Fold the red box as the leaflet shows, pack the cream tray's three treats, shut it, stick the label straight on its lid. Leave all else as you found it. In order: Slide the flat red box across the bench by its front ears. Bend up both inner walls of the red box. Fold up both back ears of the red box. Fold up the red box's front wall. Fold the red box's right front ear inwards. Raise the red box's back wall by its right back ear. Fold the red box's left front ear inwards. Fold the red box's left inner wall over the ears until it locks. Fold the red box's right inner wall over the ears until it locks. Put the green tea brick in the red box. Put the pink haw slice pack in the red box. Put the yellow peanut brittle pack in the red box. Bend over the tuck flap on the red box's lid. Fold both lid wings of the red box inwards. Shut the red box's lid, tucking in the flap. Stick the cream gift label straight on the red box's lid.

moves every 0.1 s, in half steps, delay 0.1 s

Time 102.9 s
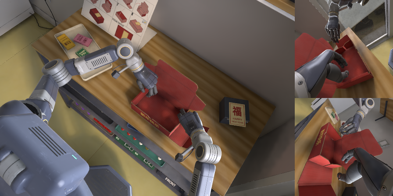C563 R560738340521588543450472582043t515518624i523576625m506575625r490541564l478539557e552731229 L517737374505600496418507557014t515469624i523439625m507439624r490459559l478460554e423713382

R542502464511530556500 L530558474505496506500r500500502l500500502
R541504465511528556500l500500501 L512588487e504538483
R541504465510528555500 L502596496e494542481
R541504465509530556500 L497584500r500500502l501500502e494538481
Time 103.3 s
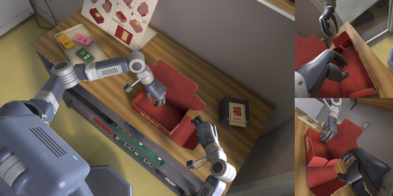C563 R569739332492587549487450586043t515518624i523576625m506576625r490541566l479539559e544738224 L524749368500600500416500554017t515469624i524437625m507437625r490459563l478460557e429715380

R540504463510530557500 L496558498
R538506462511530556500 L497538500
R538510465510530555500 L497530500500500500500r500501501l500501501
R534520469506532553500e469518492 L496530498
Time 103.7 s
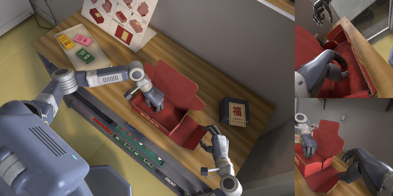C563 R577739325469574560529447580043t515518624i523576625m506576625r490541566l479539559e537743222 L524762368500600500416500554017t516470624i524437625m507437625r490459565l479460559e428721376

R529536478499538548500e461520489 L497532500t499500500r500501501
R524556488491544542500e452526494 L497532500
R519570494484548537500e445528500 Li500499500
R510572499485546531500e446528507 Lt499501500
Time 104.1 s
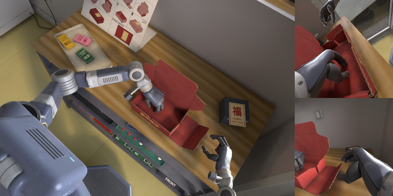C563 R583746320463560571567465565043t515518624i523576625m506576625r490541566l479539559e528748221 L524762368500600500416500554018t515470624i524437625m507437625r490460566l478461560e428721376

R500564506488534523500 Lt500497500i500501500m500502500r500500499l501500499
R495548510493520514500 Lt500492499i499503500m500504499r500500497l501499498
R495524507495510504500 Lt501487497i499505499m499506498l501500497
Li499506499r500500497l501500497
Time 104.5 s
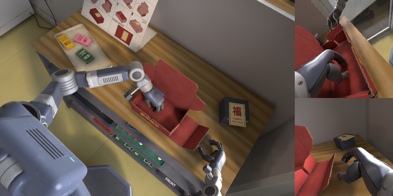C563 R584760320471560574587483547043t515518624i523576625m506576625r490541566l479539559e517753223 L524762368500600500416500554017t515470624i524437625m507439625r490460565l479461559e429721376

R501500502498500501500 Lt501489497i499505498m500502499r500500497l501500497
Lt500497500i500502500m500499501r500500497
Lt500504501i500498501m500497501r500500497l500500498
Lt499505502r500499497l500500498
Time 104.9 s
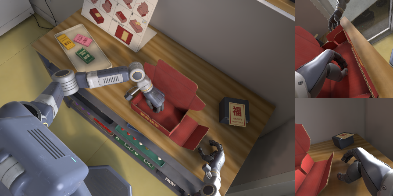C563 R585761320471561574587485546043t515518624i523576625m506576625r490541566l479539559e517753224 L525763367501600499416501554002t516460621i523442623m506443623r490460561l479461555e429722376

Lt499506502i501497502m500496501r500499498l500499499
R497500503 Lt499507503r500498500
Lt499508503i501496502m501496502r500499502l500499501
Lt499509503r500500503l500500502
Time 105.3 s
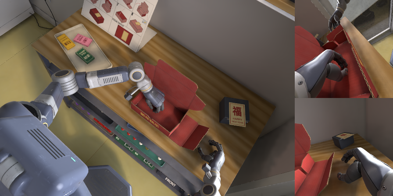C563 R584761320471561574587485546043t515518624i523576625m506576625r490541566l479539559e517753224 L525763367502600499416502554003t516460621i523442623m506440623r490459559l479460554e428722376

Ll500500502
Lr500501502l500501502
R497500503 Lr499500502l500501502
R480502514
R459504530 Lm500497502r500500502l501500502
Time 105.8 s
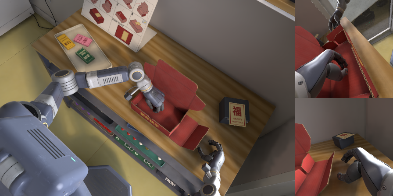C563 R584761320471561574587485546043t515518624i523576625m506576625r490541566l479539559e516753224 L525763367502600499416502554003t517459621i523442623m506440624r490459562l478461557e428722376

R450502540 Lt499510503
R450500543
R450500543e470510520
R450500540e472508519
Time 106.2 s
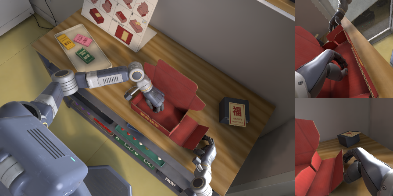C563 R575761328472561574587485546043t515518624i523576625m506576625r490541566l479539559e510756228 L525763367502600499416502554004t516460621i523441623m506440624r490459564l479461558e428722376

R461492534503492495500e491502508
R471484530506482489500t507495501e519496492 Lr500500501
R475472535510468481500t509493501
R471458540515456471500t511492502 Li500497501
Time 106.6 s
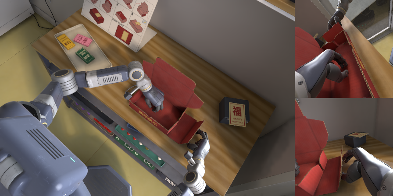C563 R568759333471561574584479550038t508523623i523576625m506576625r490541566l479539559e509756229 L524762368501600501416500554012t515467623i523440624m506439624r490459565l479461558e428722376

R464456544518446466500t511491502
R458464546520442462500t510492502i501499500
R455474546520440459500t508492501 Lt502495500m500499500r500500499
R457484542520440459500t505492501
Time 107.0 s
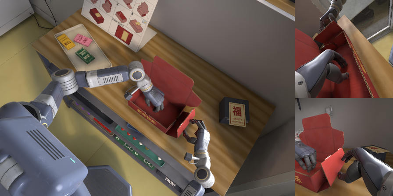C563 R563750340459561568552455572041t517520624i523576625m506576625r490541566l479539559e527750226 L524762368500600502416499554021t513474624i523438625m506438625r490459565l479461559e429721377

R471488530523442459500t500497500
R477492520523442459500t495503500 Lt502493499i500501500m500501500r500500499l500500499
R482494510521442461500t494504500 Lt502492499r500500498l500500498
R484496506521442461500t495504500e563452552 Lr500500497
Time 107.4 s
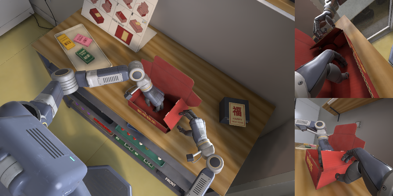C563 R555747346451566557500434575047t520514625i524575625m506576625r490541566l479539559e540744236 L524762368500600501416499554020t513473624i523438625m506437625r490459564l479461558e429721377

R486498502520442459500m501499501 Ll500500498
R485498497519444460500 Lr499499498l500499498
R490498498512462474500 Lt502493499
R497500500505484490500
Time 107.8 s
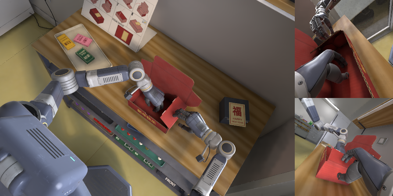C563 R551747346449573546451432554043t515518625i524575625m507576625r490541566l479539559e552734247 L524762368500600501416499554020t513473624i524438625m506438625r490459561l479461556e429721377

hold
Lr500500501l500500501
hold
Rm499500500
R498504504497500497500t500506500i500496500m499494500
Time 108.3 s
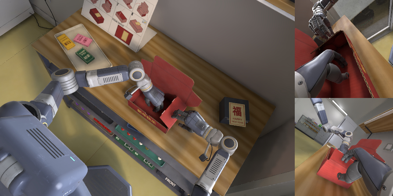C563 R551746346449574544444433549043t515518625i524575625m507575626r490541566l479539559e553732250 L524762368500600501416499554020t513474624i524438625m506438625r490459561l478460556e429721377

R495504512492500491500
R491506521488498486500i500496501
R490508519486500483500t500506499i500496500m500494499
R489512515483500480500t500505500i500495500m500494500
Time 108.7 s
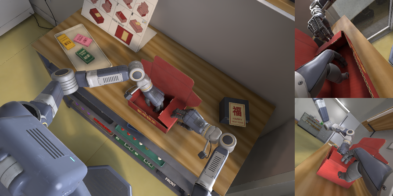C563 R550747348453579540440438551034t515523625i524572625m506571626r490541566l479539559e555730251 L524762368500600501416499554020t513473624i523438625m506438625r490459562l478460556e429721377

R489518512479500476500t500505500i500494500m500501500e518474503
R489524509475500474500t500504500i500495500e521468506
R494526505474502472500t500502500i499500500
R497528503477500473500t501506498i499497499m500495499
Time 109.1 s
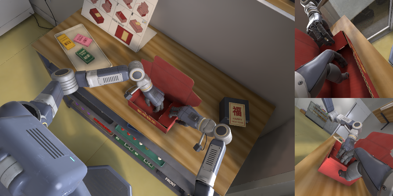C563 R548750350468591528431457559024t515528625i524566626m506569625r490541566l479539559e558725253 L524762368500600501416499554020t513474624i523438625m506438625r490459562l478460556e429721377

R498526501479500476500r500500498l500500499
R500516503483500480500l500500498
R498510501487500485500t500503499i500498499m500497499r500500497
R500510500491500489500t500504499i500497499m500497499l501501498
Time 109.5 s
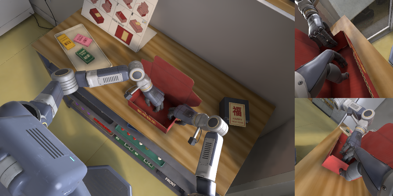C563 R548754349485598513426480564016t516533623i523564624m506565624r490541564l478539558e561719255 L524762368500600501416499554020t513474624i523438625m506438625r490459562l478460556e429721377

Rt500505499r500500498
Rt500506499i500496500l500501498
Rt500507498m500497499r500501498l500500499 Lt502492499r500500499l501500499
Rt500508498i499495499m500496499l500500499
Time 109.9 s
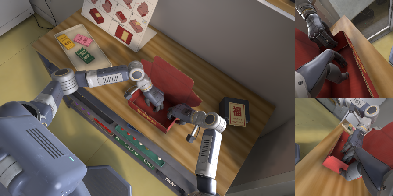C563 R548754349489599510425485565015t515533623i524563624m506564624r490541562l479540556e562718256 L524762368500600501416499554020t513473624i523438625m506438625r490459562l478460556e429721377

Rt500510498i499494499m500494499
R500508500501500504500t500506498i499496499m500497499
R498506501510500515500t500501500i500499500m500500499
R498506501520500523500t500499500i500502500m500502500r500499501
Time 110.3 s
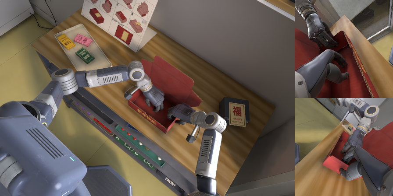C563 R548754349488599511425484565014t515534623i523562624m506563624r490541561l479540555e562718256 L524762368500600501416499554020t513473624i523438625m506438625r490459561l479460555e429721377

R500516500521500524500t500499500i501503500m500503500e481536484
R500530500517500520500
R498548501i500501500
R497550503498498501500
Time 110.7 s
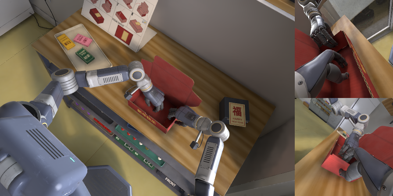C563 R548755350473593524429464561020t515531623i524565624m506566624r490540561l479540555e558725253 L524762368500600501416499554020t513474624i523438625m506438625r490459561l479460555e429721377

R495552504489498494500
R492552507480500486500r500499501 Lt503493499
R491554508473500481500i500499500
R491554508473500481500 Lt504494499i500499500r500500501l500500501
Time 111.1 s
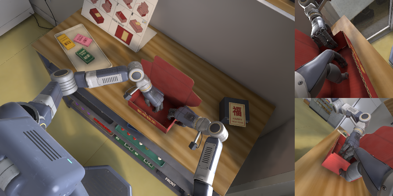C563 R548756350480595522427470562020t516532623i524566624m506567624r490542559l478540555e559724254 L524762368500600502416499554019t511473624i523439625m506438625r490459561l479460555e429721376

R491552505477500485500r500499504e507484520
R493538504481498493500m500499500
R496506501487498503500 Lt504491499i500501500m500501499
R497484500495498510500r500498507 Lt504488498i500502500m500502499r500500498l501500498
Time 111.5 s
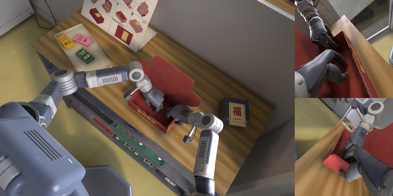C563 R548757350494599511425488565022t515529623i524565625m506566624r490542555l478540555e562718256 L524762368500600502416499554019t511473624i523439625m506438625r490459562l478460556e429721376

R498484501499500508500t500504499r500499506 Lt504487498i500503500m500503499r500500497
Rm500498500r500500503
Rt501508498i500498500r500501500 Lm500501500r500499497l500499498
Rt501509498 Lt502489498i500501499m500499500l500499498
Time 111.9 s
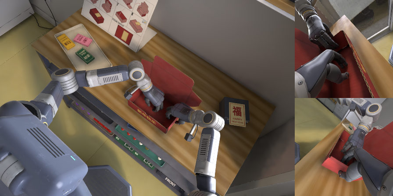C563 R547755351490599509425486565026t515526624i524566625m506567624r490540563l479540555e562718257 L524762368500600501416499554017t513473624i524439625m506441624r490459559l479460554e429721377

Rt501511497 Lt502491499i499500500m500498501
R500496500t501512497i499497499m500497499r500500503l500499504 Lt502494499i500499500m500497500r500499500
R502496499t502524493i498491497m499491497r500500501l500500502 Li500498501m500498501r500500502l500501502
R502496499t504535486i498485495m499485494r500501498l500500499 Lt502497500r500501503
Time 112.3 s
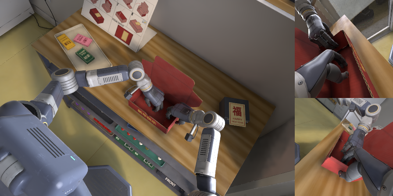C563 R547755350490599509425486565025t515526624i524566625m507566625r490541563l479540556e562718257 L524762368499600501416499554015t513470624i523440624m506440624r490458558l478459552e429721377

R502496499t504535485r500500497l501501498 Lt502495500l501501503
R499494498t504533486i499489497m500490496r500500497l501501498 Lt502493500i500499501m500501500l501500501
R497492500m500492497r499500497l501501498 Lr500500499
Rt504530487i499490497m499490496 Lt502494499i500498500m500499500l500500499
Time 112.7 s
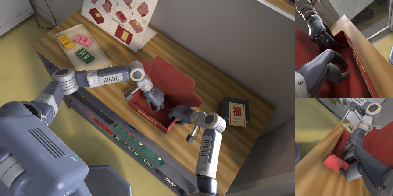C563 R549755349490599509425487565008t515535623i523557623m506558622r490541561l479540555e562718256 L524762368499600501416499554016t514471624i523441624m506439625r490459561l479460555e429721377

R497492500t504530486i498489496m499489495r500501497l500500498 Lt502495499i500497500r500499500
R497496500t504529487m499489495r500501497l500500498 Lt502496499r500500501l500500501
R496504501t503526489i498491497m500490496 Lr500500502
R497514503t503523490i499492497m500492497l500501498 Lt502494500i500499501m500501500
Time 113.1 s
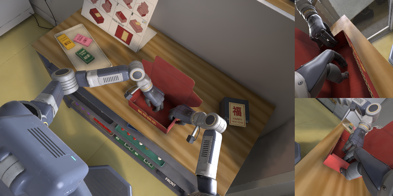C563 R549755349490599509425487565005t514536623i522556623m506557623r490542558l479541553e562718256 L524762368499600501416499554016t514471624i523440624m506439624r490458560l479460554e429721377

R497522503t503521492i500494498m500494498r500501499 Lt502490498i500501500m500502499r500500499l500500499
R497530503t502519493i500495498m500495498 Lt502488498m500503499r500500497l500499498
R497538503t503517494i500496499m500496498 Lt502490499m500501500
R496544501t503516494e494512500 Lt503492499r500499497l501499498
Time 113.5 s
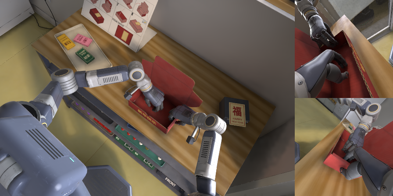C563 R549756349490599510425486565004t515537623i523555623m506556623r490543556l478542551e561719256 L524762368500600502416499554015t513470624i523440624m506440624r490459560l478460554e429721376

R496544501i499497499 Lt503494499i500499500m500498500
Rt502516495m499497499 Lt503501501i501496501m500496501r500501505l501502504
R496544501t502518494i499496499m499496499 Lt504501501l500501504
Rt503520493i499495498m499495498 Li501495501l500501504
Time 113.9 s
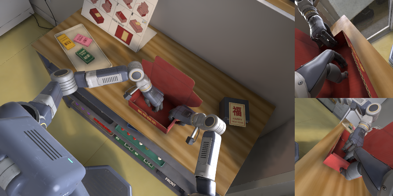C563 R549756349491599511425485565004t515536623i523555623m506556623r490544556l478542551e562718255 L524762368500600502416499554015t512470623i523440624m506439624r490458558l479459553e429721376

Lt505500501i501496501
Lt506499501i501496501r500500502l500500502
R504504505500500500500 L504504505500500500500t507499501i500496501
Li500496502r500500502
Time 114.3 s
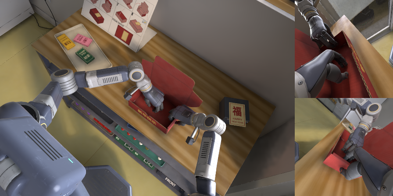C563 R549756349491599511425485565004t515537623i523555623m505556623r490544556l478542551e562718255 L524762368500600502416499554018t512471624i524438625m506437625r490460564l479460557e429721376

Rm500493497 Lt506499501i500496502l500501501
Lt502498500
Lt501498500
R496512498498500501500t503516494 L495510497
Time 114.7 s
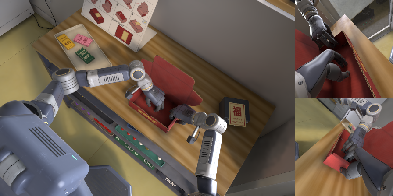C563 R550756350491599512425485564004t515538623i523557624m506558624r490543556l478542551e562719255 L525762369500600502416499554018t518470625i523437626m506437625r490460565l478461559e429721377

R492530497496500501500 L493524492496500501500t499499499
R489550494493500504500t502515495i499494498m500494497 L490538488496502501500
R489554494i500496499m500495498 L489540491t499498499i501497500
L493540495497502503500t501498500
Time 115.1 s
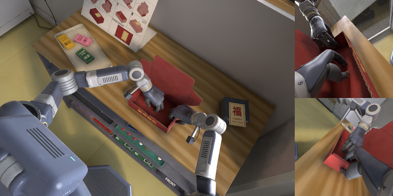C563 R549756350490599512425485565004t514537623i523556624m506557623r490544556l478542551e561719256 L524762368501600500416501554018t515470624i523437626m506437625r490460565l478461559e428722376

Rt503516494
R497550497 Lt501500501
hold
Rt503517494i499494498m500494497 Lt501501501
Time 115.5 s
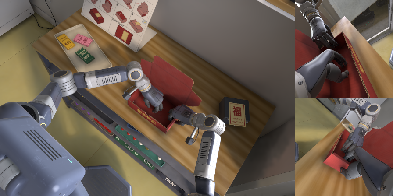C563 R549757349490599512425485564004t514538622i523557624m506558624r490544556l478542551e561719256 L523762367501600500416501554016t515468623i524436625m506437625r490460565l478461559e428722376

R497548497t503515495i499495498 L499534498t501506502i501492501m500495500
R497530497t501506498i500498499m500498499r499500500 L499506498t501517501i501482500m500487500
R497508497t500499500i500501500m500501500r500500501e504492502 L500468500t502529500i502471499m500479500e499482511
R497478497t500498500i500502500m500502500e510480502 L501432502t502537499i501468498m500479500e503466519
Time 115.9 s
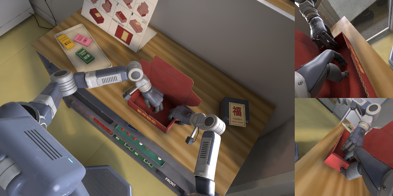C563 R549757349490599511425485564005t514538622i523557624m506558624r490544556l478542551e561719256 L523762367500600500416500555023t515470624i524432625m506432625r490460565l478461559e428722376

R496446495t500497500i500503500m500503500e511472504 L496410498t500517499i499487499e504458520
R495422491498504501500t500496500i500503500m500503500e514466501 L486414499502494499500t498503500i498501501
R502424487497508503500r500500499e513468497 L475426508500486500500t498494500i499507501
R511446482494522508500i500502500m500502500r500499500e510480481 L454454523500470500500
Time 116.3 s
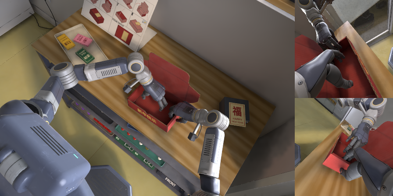C563 R549747349489599508426486566011t514535622i524560624m506561624r490544557l478542551e564714255 L523746368500600500415500553075t516500624i524406625m506412625r490460565l478461559e428714380

R516470479492538515500t500497501i500503500m500503500r500498503l500499501 L433482539500454500500t500498500i500502500
R519482473489548518500t500496502i500504501m500503501r500499504l501498505 L420496545500448500500
R519484470489548518500t501496502r500498506l500498504 L418496546500446500500
R521484469490548516500t501497501i500502501m500502501r500500504l501498504 L418496546500446500500
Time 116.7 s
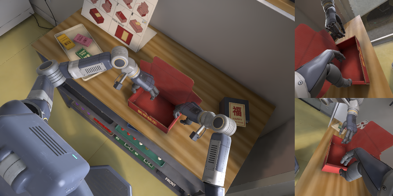C563 R552738344482598506446485583019t514531623i524564624m507565624r490542559l478541552e565712248 L510740376500600500403501525069t515495624i524411625m506411625r490460565l478461559e413715381

R521486469489548518500l501498503e500500450 L420498545498448501500e424512479
R521486469489548518500t500499500i500501500r500500502 L421498546498448501500e431508478
R522486468489548518500t500499500l500500502 L423496548501446502500e438510474
R519484467489548518500 L421498549501450502500e446510470
